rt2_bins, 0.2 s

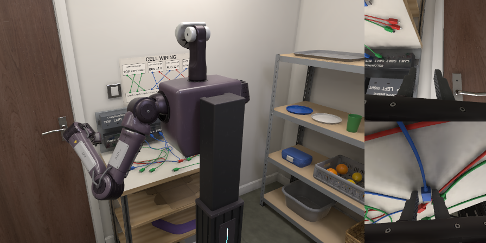R 446 -171 17, -35 40 -85, -75 -66 0, 24. L 488 368 209, 74 -18 -64, 23 97 0, 31. Base. Camera -787 538 792, 82 -45 -36, -49 -87 -2

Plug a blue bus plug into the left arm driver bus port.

0 128 128 128 128 128 128 255 128 128 128 128 128 128 184 128 128 128
